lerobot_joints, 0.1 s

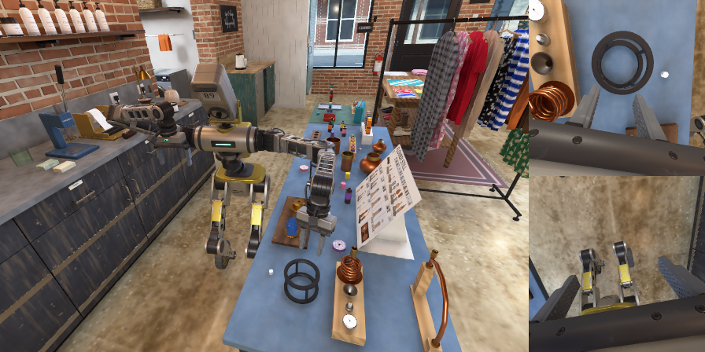R joints 134 41 -95 114 -50 98 -106, 315 -135 281, 0 0 -100, 0 -100 0, 110. L joints 102 54 -96 60 -82 83 -16, 573 418 143, 23 -10 -97, -39 -92 0, 46. Torso joints 300. Base. Camera 1153 401 751, -84 -17 -51, -18 98 -4
{"right_j1.pos": 133.5, "right_j2.pos": 41.2, "right_j3.pos": -95.0, "right_j4.pos": 114.0, "right_j5.pos": -50.4, "right_j6.pos": 98.2, "right_j7.pos": -105.6, "right_grip.pos": 100, "left_j1.pos": 101.6, "left_j2.pos": 53.7, "left_j3.pos": -95.6, "left_j4.pos": 60.1, "left_j5.pos": -81.9, "left_j6.pos": 82.9, "left_j7.pos": -16.5, "left_grip.pos": 42, "t1.pos": 300.0, "forward.pos": 0.0, "left.pos": 0.0, "turn_left.pos": 0.0}

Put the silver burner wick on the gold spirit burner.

{"right_j1.pos": 133.6, "right_j2.pos": 41.2, "right_j3.pos": -94.9, "right_j4.pos": 114.1, "right_j5.pos": -50.3, "right_j6.pos": 98.2, "right_j7.pos": -105.5, "right_grip.pos": 100, "left_j1.pos": 101.6, "left_j2.pos": 53.8, "left_j3.pos": -95.5, "left_j4.pos": 60.4, "left_j5.pos": -81.9, "left_j6.pos": 82.9, "left_j7.pos": -16.3, "left_grip.pos": 42, "t1.pos": 300.0, "forward.pos": 54.0, "left.pos": 0.0, "turn_left.pos": 0.4}
